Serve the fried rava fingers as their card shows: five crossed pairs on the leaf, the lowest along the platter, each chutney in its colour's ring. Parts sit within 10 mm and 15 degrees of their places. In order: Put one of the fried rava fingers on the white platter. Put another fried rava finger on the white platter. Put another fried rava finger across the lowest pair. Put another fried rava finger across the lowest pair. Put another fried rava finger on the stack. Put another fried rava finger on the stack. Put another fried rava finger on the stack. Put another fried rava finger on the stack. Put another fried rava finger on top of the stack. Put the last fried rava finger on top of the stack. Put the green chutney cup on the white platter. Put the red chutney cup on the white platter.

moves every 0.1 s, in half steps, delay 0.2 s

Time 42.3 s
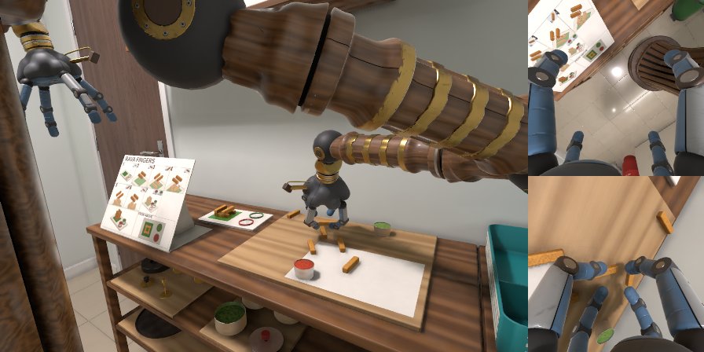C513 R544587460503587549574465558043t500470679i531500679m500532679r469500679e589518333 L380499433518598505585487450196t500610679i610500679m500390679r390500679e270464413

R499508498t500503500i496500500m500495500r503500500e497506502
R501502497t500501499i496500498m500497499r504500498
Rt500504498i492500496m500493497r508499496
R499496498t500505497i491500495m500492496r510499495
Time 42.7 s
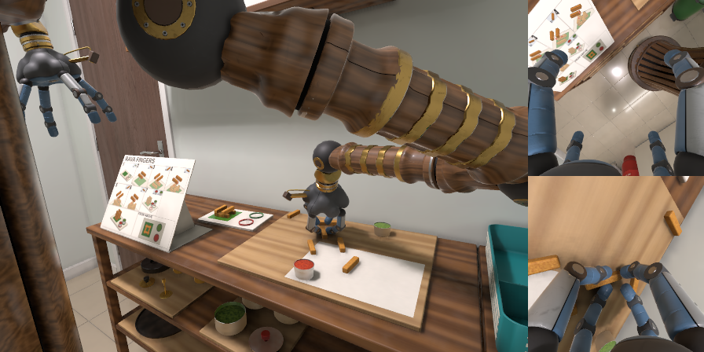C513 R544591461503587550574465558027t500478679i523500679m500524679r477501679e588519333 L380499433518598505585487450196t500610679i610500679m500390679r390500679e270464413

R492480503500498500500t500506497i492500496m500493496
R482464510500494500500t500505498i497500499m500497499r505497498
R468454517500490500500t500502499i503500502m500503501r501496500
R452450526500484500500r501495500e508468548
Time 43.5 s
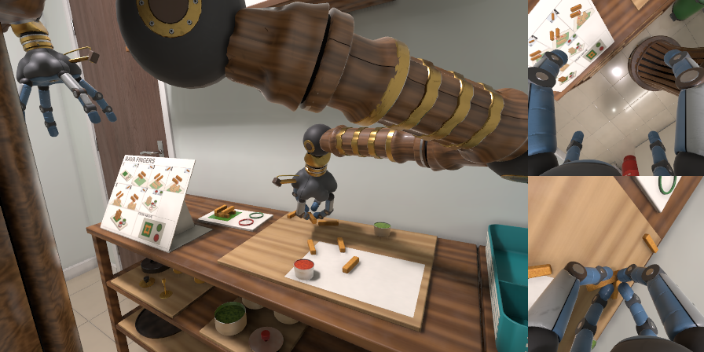C513 R531578469495587550564465568021t500479678i517500676m500519676r479501678e590511348 L380499433518598505585487450196t500610679i610500679m500390679r390500679e270464413

R415474546501470502500m500499500r504496498e483480582
R415478546501470502500m500500501r503496498e477482584
R414482545501470502500t500504498i499500499m500499499r504496497e473484581
R417486545501470502500t500503499i500500499m500501500r503496498e468488580
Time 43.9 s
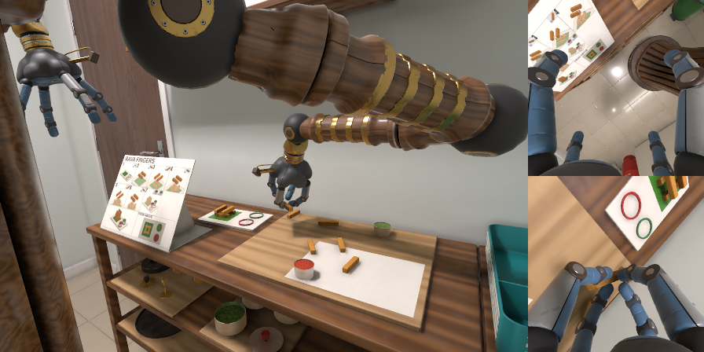C513 R512572479484587547547465581021t500479678i517500677m500519676r479501678e586506366 L380499433518598505585487450196t500610679i610500679m500390679r390500679e270464413

R417490545501470502500e464492578
R414494545502470499500t500504498i499500500m500499500r505496498e458494580
R416500543502470499500i500500501m500499500r504497498e454496578
R417502545501470502500i499500500m500498499r505497498e448498577
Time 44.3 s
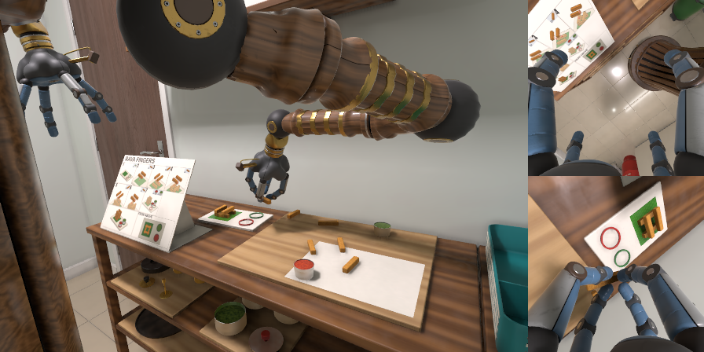C513 R492570490473587542527465590021t500479678i517500676m500519676r479501678e578503384 L380499433518598505585487450196t500610679i610500679m500390679r390500679e270464413

R417504545501470502500i501500500m500501500r504497498e445502572
R417510545501470502500i499500499m500499499r505496497e439506571
R417514545501470502500t500504498i498500499m500498499r507496497e434508570
R420516543503472501500t500505498i497500499m500497499r508496497e432508566
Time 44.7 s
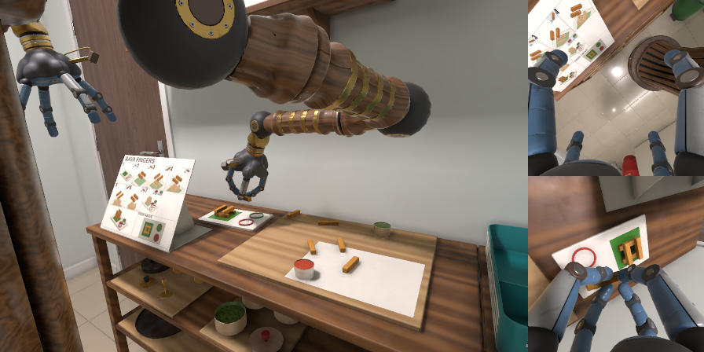C513 R473571500465587534505465594020t500479678i516500676m500518676r479501678e566503401 L379499433518598505585487450196t500610679i610500679m500390679r390500679e270464413

R433516537503476501500t500506497i496500498m500496498r509496496
R448516526500482500500i496500498m500496498r510495495
R465514517500488500500
R480510509503494501500t500504498i501500500m500501501r506495497
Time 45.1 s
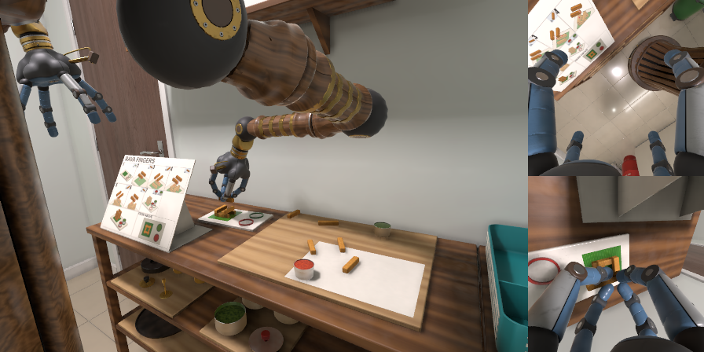C513 R456575509458587526486465593016t500480678i513500674m500515674r480501678e553505413 L379499433518598505585487450196t500610679i610500679m500390679r390500679e270464413

R492502503503498501500t500503498i503500501m500503501r505495497
Rt500501500i506500503m500506503r501496500
R503498498t500502499
Ri503500502m500503502r502496499
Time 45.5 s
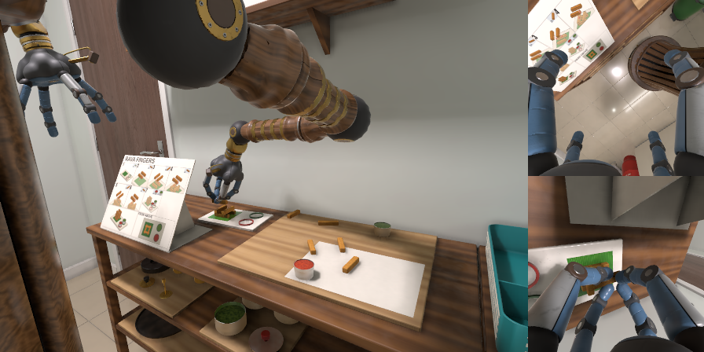C513 R452577511457587525482465592016t500479678i513500674m500515674r480501678e550506415 L379499433518598505585486450196t500610679i610500679m500390679r390500679e270464413

hold
hold
hold
R503498498
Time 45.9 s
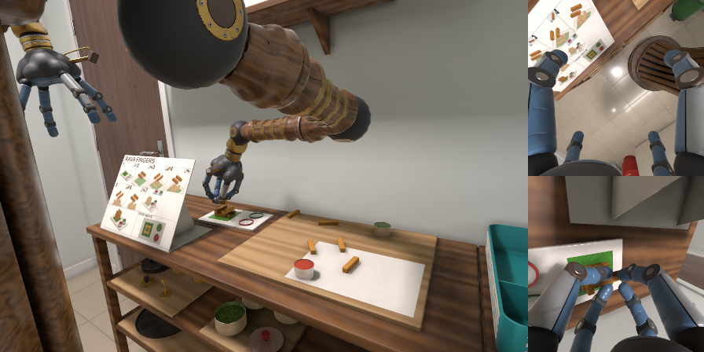C513 R452577512457587525482465592021t500479678i517500677m500520677r478500679e550506415 L379499433518598505585486450196t500610679i610500679m500390679r390500679e270464413

hold
Rr504497498
hold
hold
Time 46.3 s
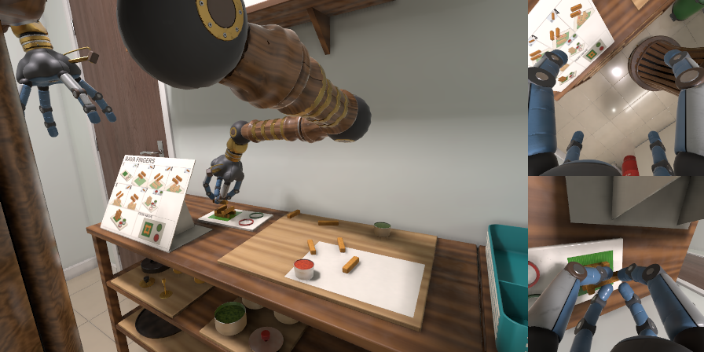C513 R452577512457587525482465592021t500479678i517500677m500520677r478500678e550506414 L379499433518598505585486450196t500610679i610500679m500390679r390500679e270464413

R502512496
R502526496
R502526496e493514500
R501518497t500502499r503498499e494506502
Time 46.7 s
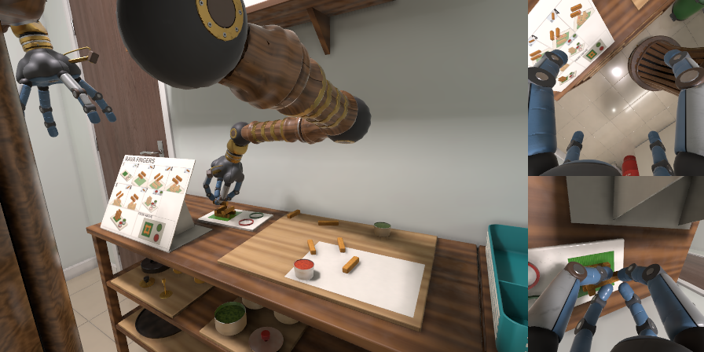C513 R453580511457587525482465592021t500479678i517500677m500520677r479501678e550508414 L379499433518598505585486450196t500610679i610500679m500390679r390500679e270464413

R501510497t500501500r501499500
R501506497t500499500m500501500r499500500
Rt500498500i502500500m500502500r499500500
Rt500498500i503500500m500503500r498500500
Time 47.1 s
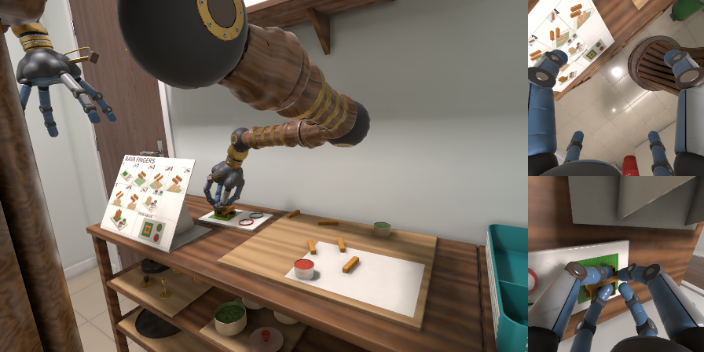C513 R452583511457587525482465592022t500478678i517500677m500520677r478501679e549509414 L379499433518598505585486450196t500610679i610500679m500390679r390500679e270464413

Rt500497500i504500500m500503500r497499500
R501496497
R501480497t500492500i510500501m500509501r492499500
R502464496t500487500i516500501m500515501r487500500
R509460492500502500500t500483501i520500502m500520502r482500500
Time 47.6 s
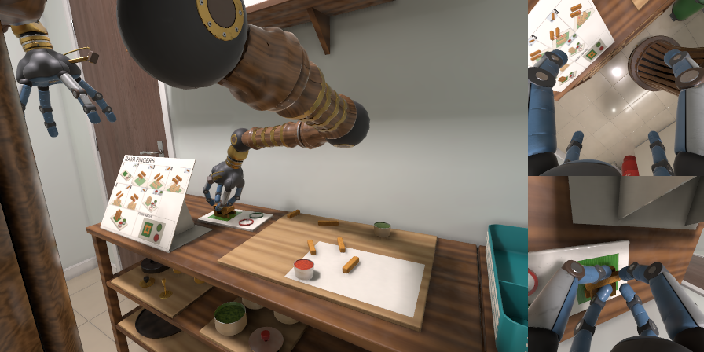C513 R452583511457587525482465592028t500475678i521500677m500523677r475500679e550508414 L379499433518598505585486450196t500610679i610500679m500390679r390500679e270464413

R517464486499504498500t500482501i521500502m500521502r481500501
R532474476498510494500t500482500i521500501m500521501r480500500e523472491
R547486465496516491500t500482500i520500500m500520500r481500500e532472483
R564486451495522489500t500482500i520500500m500519500r481500500e544470472
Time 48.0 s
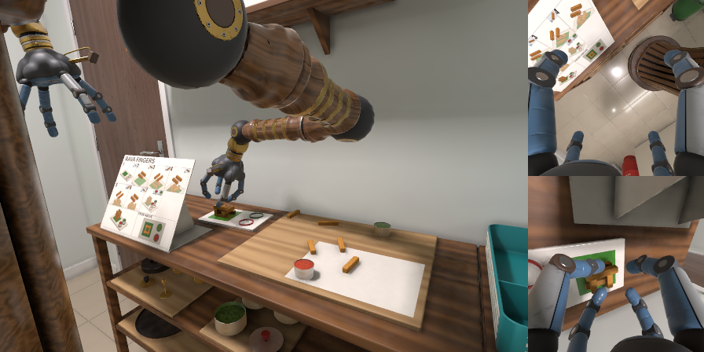C513 R455575510459587526484465592070t500455679i543500679m500544679r456500679e554503412 L379499433518598505585486450196t500610679i610500679m500390679r390500679e270464413

R577480442494526485500t500482500i520500500m500519500r481500500e549464466
R583478438493526483500t500486500i515500500m500514500r485500500e547460465
R583482438493528483500t500492500e542460466
R582486439493528483500e538464467
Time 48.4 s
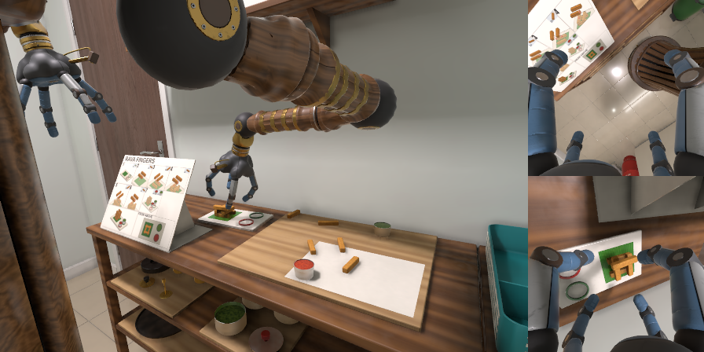C513 R470572499473592529498469595115t500433679i566500679m500567679r434500679e565495404 L380499433518598505585486450196t500610679i610500679m500390679r390500679e270464413

R582488439491528484500e535468466
R583490441491528484500e532472466
R583492441493528483500e529468468
R585494439493528483500e528470466
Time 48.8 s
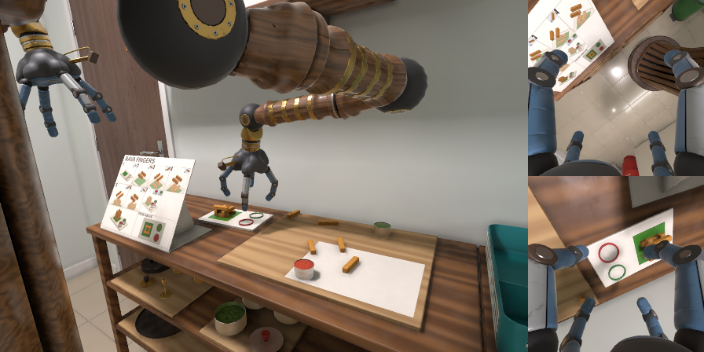C513 R489569486490595529515473595125t500428679i572500679m500572679r428500679e574488395 L379499433518598505585486450196t500610679i610500679m500390679r390500679e270464413

R583498438493528483500e523474470
R583500441493528483500e523478467
R583502440490528482500e518480473
R583504441490530482500e516480474
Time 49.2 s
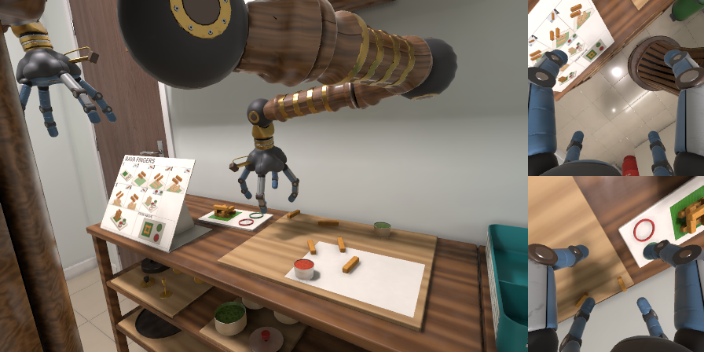C513 R508568473508596526532473591125t500428679i572500679m500572679r428500679e581483386 L380499433518598505585486450196t500610679i610500679m500390679r390500679e270464413

R582508439493530483500e515486473
R585508439493528483500e516488470
R583510441493528483500e516490470
R584512442493528483500e514490471
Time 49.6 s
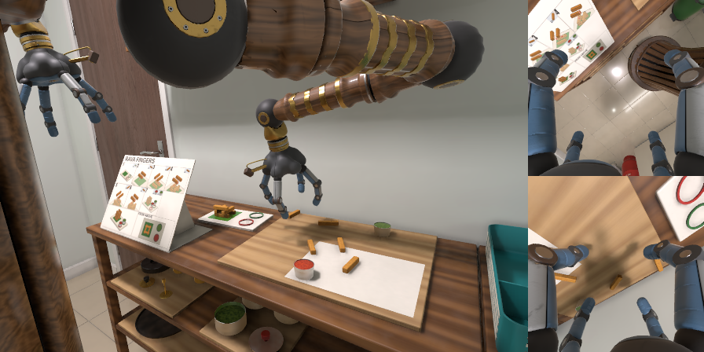C513 R526570459524596517548473584125t500428679i572500679m500572679r428500679e586479378 L380499433518598505585486450196t500610679i610500679m500390679r390500679e270464413

R583516441493528483500e510492476
R583518441493530483500e509498477
R580518443493528483500e509504477
R569518452493524486500e506502484
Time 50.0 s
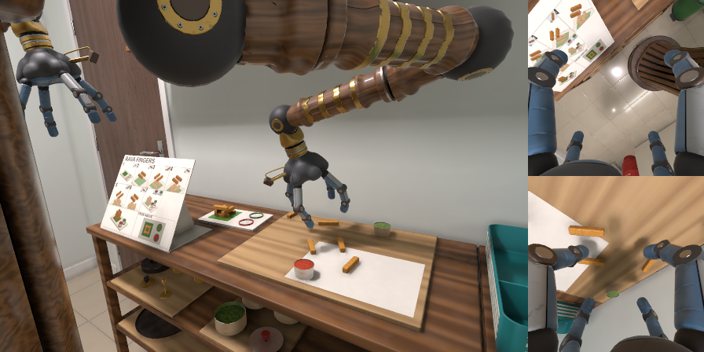C513 R545573446538592506561470573125t500428679i572500679m500572679r428500679e589477370 L380500433518598505585486450196t500610679i610500679m500390679r390500679e270464413

R553520461495518489500
R536514475497512492500
R522512482498508494500
R509504492
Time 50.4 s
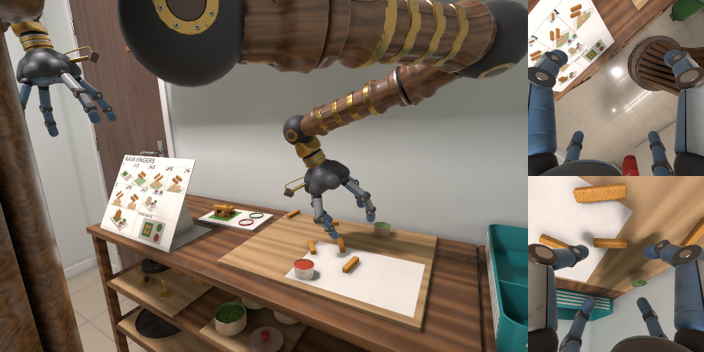C513 R560577436547588496570466563125t500428679i572500679m500572679r428500679e591478366 L380499433518598505585486450196t500610679i610500679m500390679r390500679e270464413

hold
hold
hold
hold
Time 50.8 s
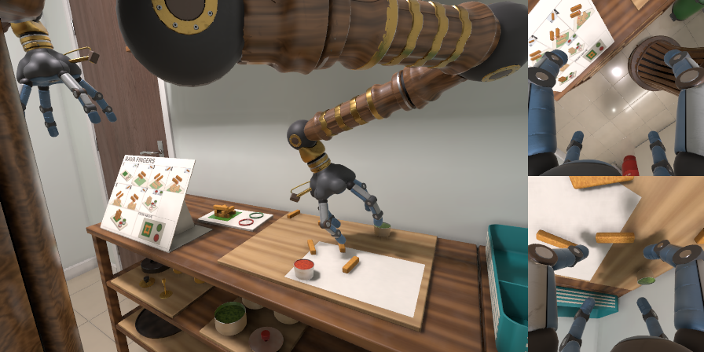C513 R561578435548587494570465562125t500428679i572500679m500572679r428500679e591479365 L380499433518598505585487450196t500610679i610500679m500390679r390500679e270464413

R499500498
R497500499
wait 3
R499516496
R499532496t500503500i497500500m500497500r503500500
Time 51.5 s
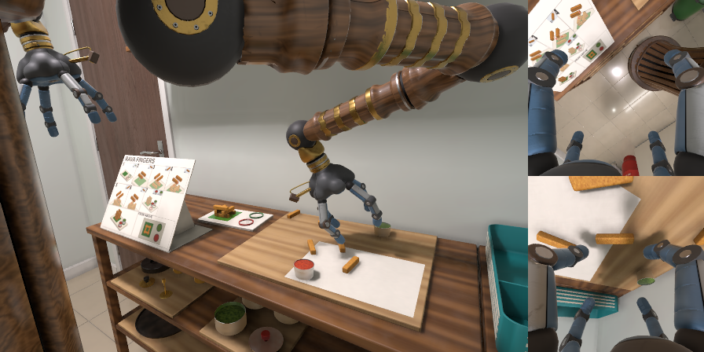C513 R561578435548587494570465562125t500428679i572500679m500572679r428500679e591479366 L380499433518598505585487450196t500610679i610500679m500390679r390500679e270464413

R501536497t500508500i491500500m500492500r508500500e495518511
R499532498500498500500t500512500i488500500m500488500r512500500
R499522498t500511500i488500500m500488500r512500500
R501514497t500503500i496500500m500495500r505500500
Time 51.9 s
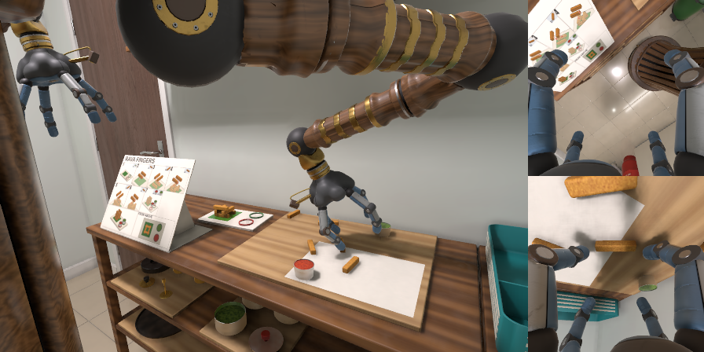C513 R561585435548587494570465562116t500433679i568500679m500568679r432500679e590483367 L380499433518598505585487450196t500610679i610500679m500390679r390500679e270464413

Rt500502500i499500500
Rt500502500i498499500m500498500r502500500
Rt500507499i491500499m500491499r509500499
R497496499t500511498i485500497m500485497r515500497
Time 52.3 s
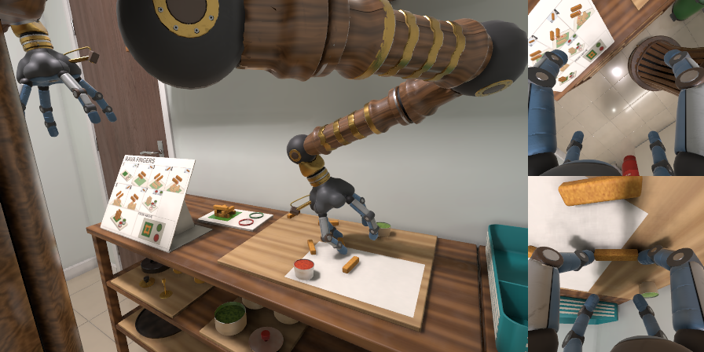C513 R561587435548587494570465563102t500439679i561500679m500561679r439500679e590484367 L380499433518598505585487450196t500610679i610500679m500390679r390500679e270464413

R493482505500498500500t500511498i484499497m500485497r514500497
R486466512500496500500i488496498m500491498
R473456524500490500500t500506499i493493499m500500501r500500501
R460454537500486500500t500504499i497492499m500505501r496500501e483474543
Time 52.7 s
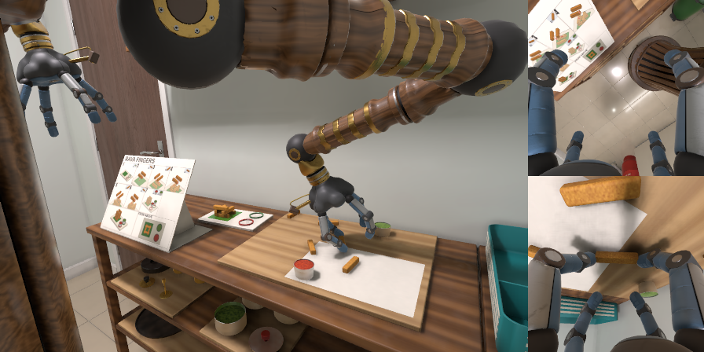C513 R560585436548587495569466563083t500444679i554505678m500546676r453500676e590483368 L380499433518598505585487450196t500610679i610500679m500390679r390500679e270464413

R444456553500480500500t500503500i498492500m500506502r494500502e476474557
R433460565500476500500t500502500i498493500m500506501r494500501e469482568
R428464569500474500500i498495500m500505501r495500501e462486572
R428466569500474500500t500502500e459484572
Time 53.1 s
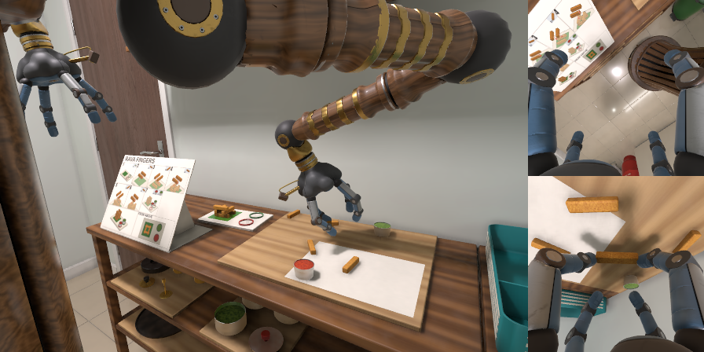C513 R550575446549587501561466572087t500444679i557503679m500550678r450500678e585477379 L380499433518598505585487450196t500610679i610500679m500390679r390500679e270464413

R427470567500474500500t500502499m500503500r497500500e457488568
R427476567501474502500i497497499e455492565
R427478570501474502500e455496562
R428482569503472501500i498498500r499500501e450494561
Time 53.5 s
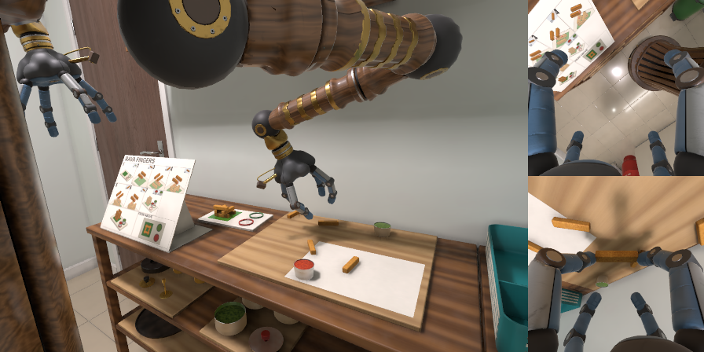C513 R534569462548587510545466583092t500442679i558502679m500554678r446500678e576474394 L380499433518598505585487450196t500610679i610500679m500390679r390500679e270464413

R427486567503472501500t500502500m500501501
R426490565500474500500
R426492568501474502500e445502555
R427496567503472501500e448502548
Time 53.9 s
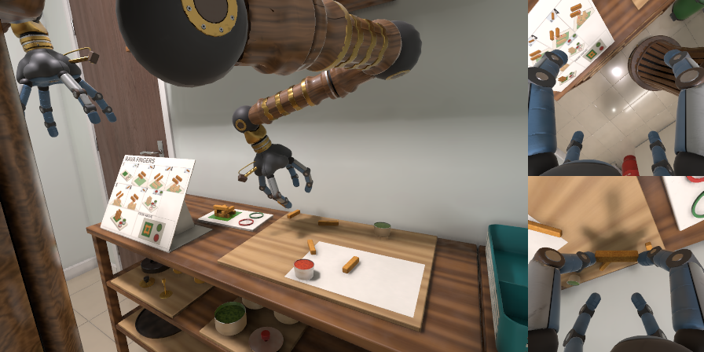C513 R517565478545587519528466590093t500443679i559502679m500556679r444500679e565474407 L379499433518598505585487450196t500610679i610500679m500390679r390500679e270464413

R429498566503472501500e445506547
R426502565501474502500e444510546
R426502568501474502500e441508545
R426510565503472501500e442512542
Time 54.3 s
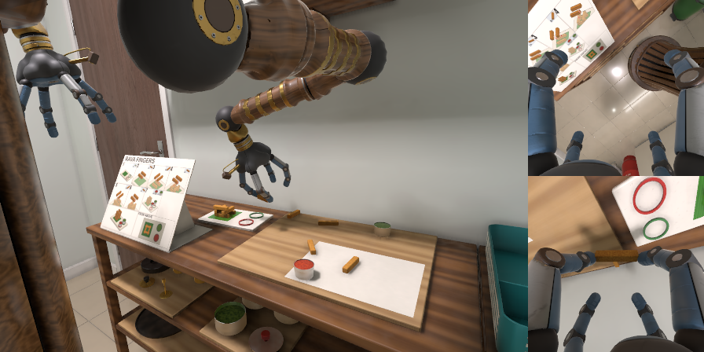C513 R500565494540587528509466594094t500442679i559502679m500556679r444500679e553474418 L379499433518598505585487450196t500610679i610500679m500390679r390500679e270464413

R426510565503472501500e441512538
R426512565503474501500e437518536
R426516565501474502500e436522534
R428518564501474502500e437522529
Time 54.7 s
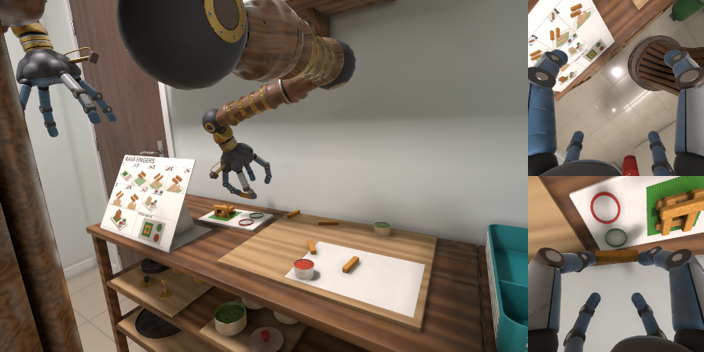C513 R483567510534588535490467594094t500442679i559502679m500556679r444500679e539476427 L379499433518598505585487450196t500610679i610500679m500390679r390500679e270464413

R440520554503476501500e447524525
R452518540504482502500e458520517
R469518526504488502500e472520509
R484506516503492501500
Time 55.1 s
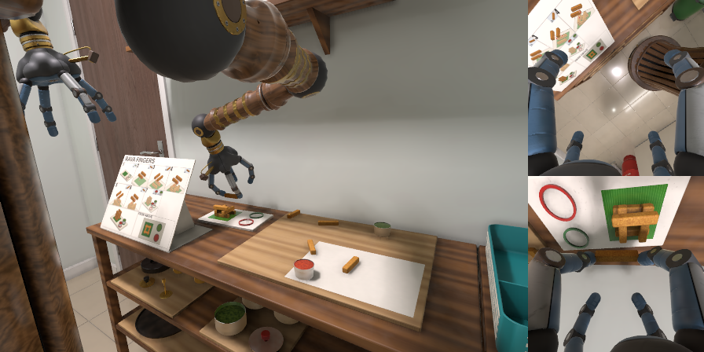C513 R468572523527588540473467591094t500442679i559502679m500556679r444500679e526481432 L379500433518598505585486450196t500610679i610500679m500390679r390500679e270464413

R497508502
hold
hold
hold
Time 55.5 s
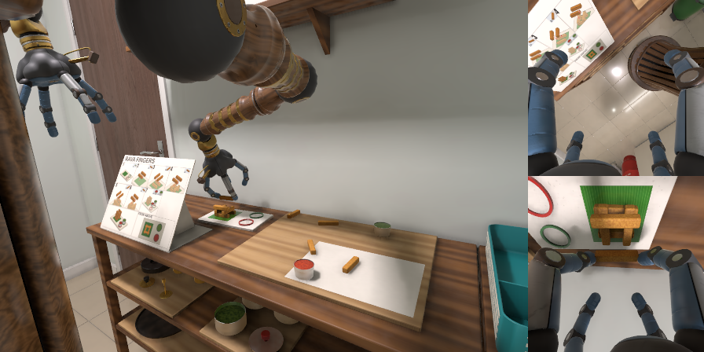C513 R464574527525587542469466589094t500442679i559502679m500556679r444500679e524482433 L379499433518598505585486450196t500610679i610500679m500390679r390500679e270463413

hold
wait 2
R503496498
hold
hold
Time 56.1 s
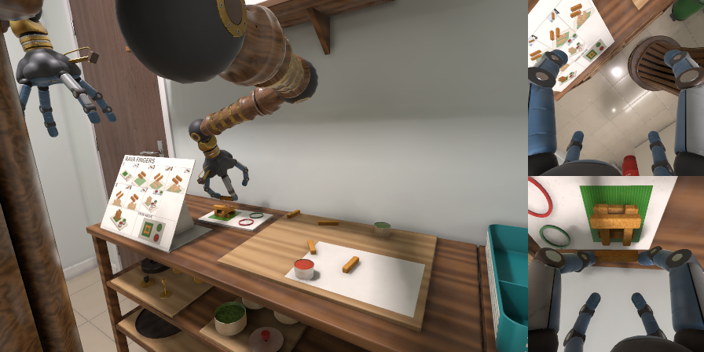C513 R464574527525587542469466589094t500442679i559502679m500556679r444500679e524482433 L379499433518598505585486450196t500610679i610500679m500390679r390500679e270463413

hold
R499514496
R501528494
R501528494
R501518497t500501500i498498500
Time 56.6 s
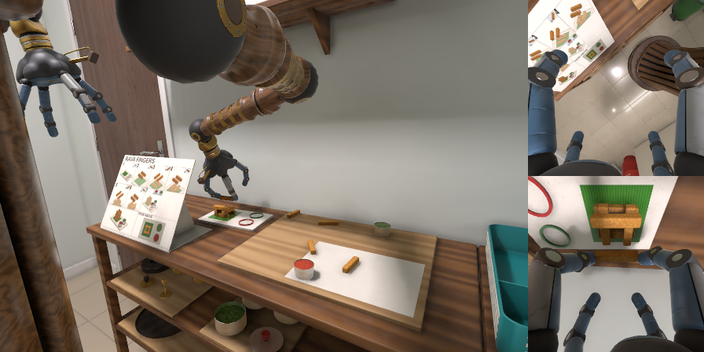C513 R464575527525587542469466589094t500442679i559502679m500556679r444500679e524482433 L379499433518598505585486450196t500610679i610500679m500390679r390500679e270463413

R501510497i499499500
R501504497t500499500i501500500m500501500r499500500
Rt500499500i501500500m500502500r498500500
Rt500498500i502500500m500503500r497500500
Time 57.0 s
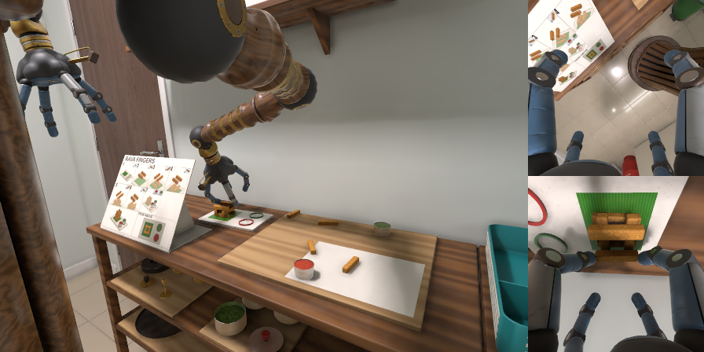C513 R464580526525587542469466589094t500442679i560502679m500556679r444500679e524486433 L379499433518598505585486450196t500610679i610500679m500390679r390500679e270463413

Rt500497500i503499500m500503500r497500500
R501492497t500494500i507499500m500507500r493500500
R501480497t500489500i511499500m500511500r488500500
R502466496t500505500i496498500m500496500r504500500e504480502
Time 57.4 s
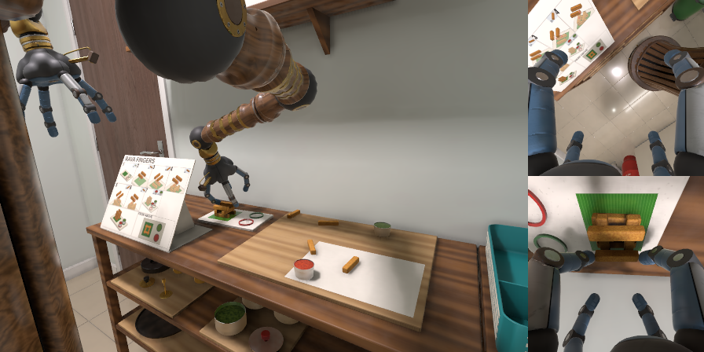C513 R464580526525587542469466589102t500438679i563502679m500559679r441500679e524486433 L379499433518598505585486450196t500610679i610500679m500390679r390500679e270463413

R510462493500502500500t500513500i488499500m500488500r512500500e507476500
R521466488500506500500t500513500i488499500m500488500r512500500e512482496
R534484479499514503500t500511499i488500499m500488499r512500499e519490492
R551510468498522501500t500512499i487500499m500487499r512500499
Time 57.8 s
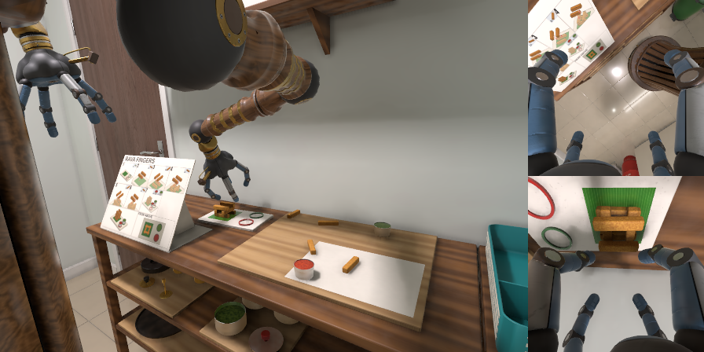C513 R466572525525587542471466589089t500446680i557500679m500554679r446500679e527481432 L379499433518598505585486450196t500610679i610500679m500390679r390500679e270464413

R571508458500528500500t500513500i487500500m500487500r513500500
R585496451500534500500t500512500i488500500m500488500r512500500e550500478
R591488449498536501500t500505500i488500500m500495500r506500500e552494474
R592490446498538501500t500505500i494500500m500495500r505500500e550498473
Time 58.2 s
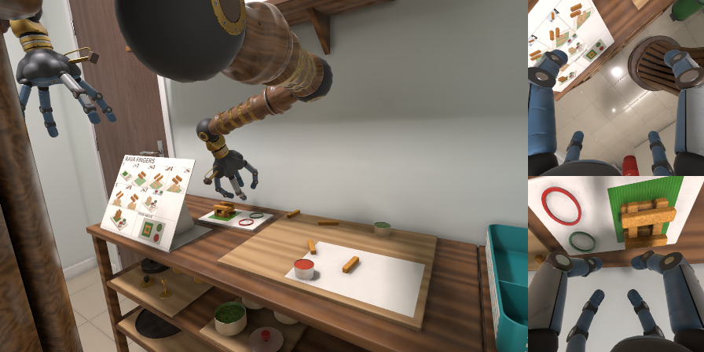C513 R481573517532587536490465593062t500459679i544500679m500541679r459500679e536481428 L379500433518598505585486450196t500610679i610500679m500390679r390500679e270464413

R592492446500538500500t500503500i494500500m500496500r504500500e548496472
R592500446498538501500t500503499i497500499m500495499r504500499e547504470
R591498449498538501500t500501500i498500500m500498500r502500500e546502468
R592504446497538499500e545506467
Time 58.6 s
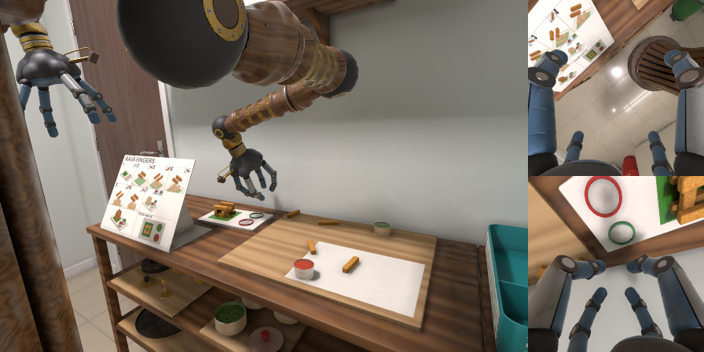C513 R501572505540588526517466592052t500464679i536500679m500536679r464500679e548480421 L379499433518598505585486450196t500610679i610500679m500390679r390500679e270464413

R593506448497538499500e544510465
R593506448498538501500e544508462
R592510446498538501500e543510461
R592514446499536498500e538510464
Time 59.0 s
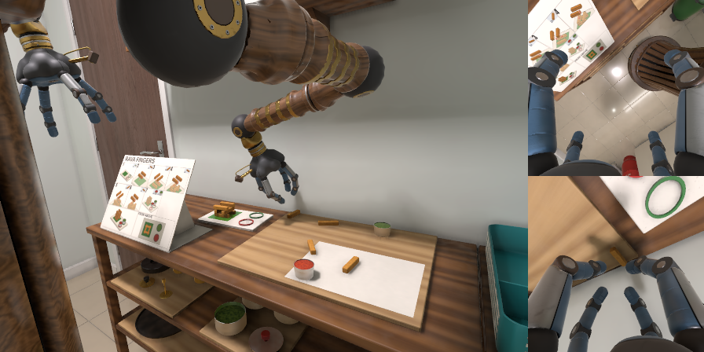C513 R521573493544589512543467584051t500464679i536500679m500535679r465500679e560481412 L379499433518598505585486450196t500610679i610500679m500390679r390500679e270464413

R593516448499536498500e537512462
R590518450498536501500e538518457
R577520457498532501500e528520466
R561520465500524500500e521516474
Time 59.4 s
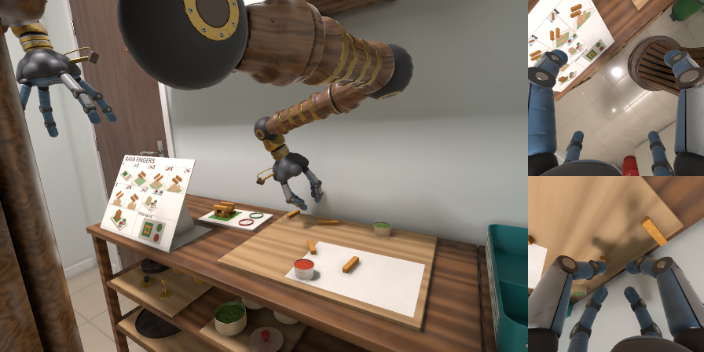C513 R541577482546589499565467569051t500464679i536500679m500535679r465500679e569484402 L379499433518598505585486450196t500610679i610500679m500390679r390500679e270464413

R539516476500516500500
R523510484500510500500
R510504493
R503500498
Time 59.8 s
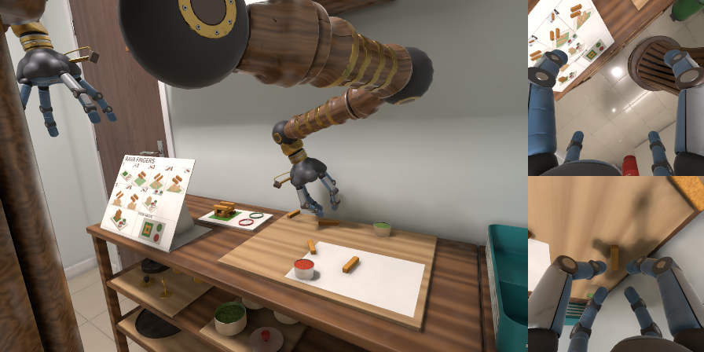C513 R551581476545589493574468559051t500464679i536500679m500535679r465500679e573486397 L380499433518598505585486450196t500610679i610500679m500390679r390500679e270464413

hold
hold
R511514495
R522532492t500503500i497500500m500497500r503500500
R520538494t500509500i491500500m500491500r508500500
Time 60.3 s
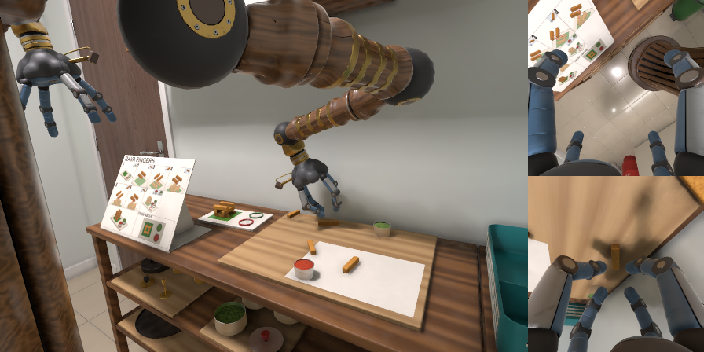C513 R551582476545589493574468559051t500464679i536500679m500535679r465500679e573487396 L380499433518598505585486450196t500610679i610500679m500390679r390500679e270464413

R509532496500498500500t500512500i487500500m500488500r512500500e495516503
R503522498t500504499i497500499m500497499r503500499e493510507
R500512500t500505498i493500497m500493497r507500497e493510507
R499506498t500503500i497500500m500497500r503500500e495506506
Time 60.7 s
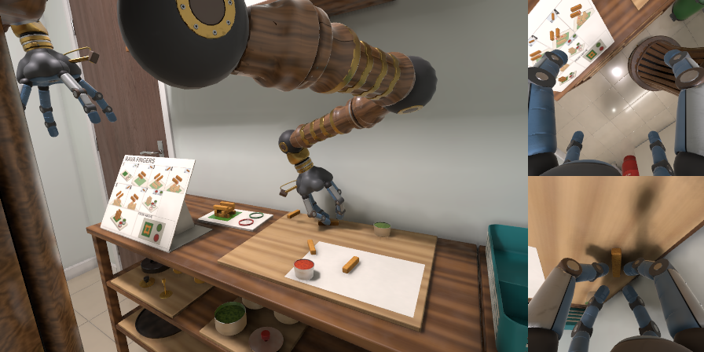C513 R555590475545589493573468560034t500474679i527500679m500527679r473500679e573491396 L380499433518598505585487450196t500610679i610500679m500390679r390500679e270464413

hold
Rt500503501i497500501m500498501r502500501
R499496498t500502499i497500499m500498499r502500499
R493482500500498500500t500504498i493499497m500494497r506500497
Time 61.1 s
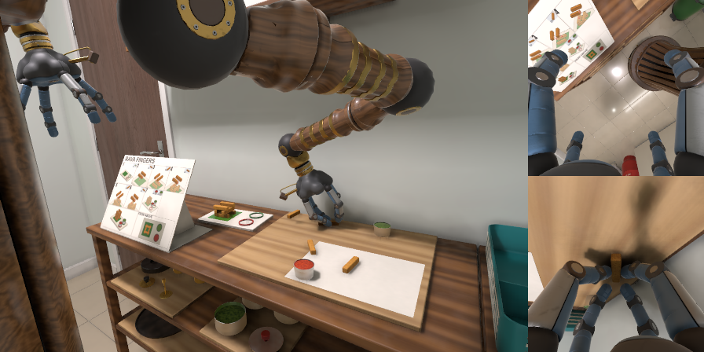C513 R555591475545589493573468560027t500477679i524500679m500524679r476500679e573491396 L380499433518598505585486450196t500610679i610500679m500390679r390500679e270464413

R485464503500494500500t500507496i489499494m500490495r510500495
R469448512500488500500m500490495
R454442517500482500500t500507497r507500497e485466525
R435446525500476500500i493495496e477468533
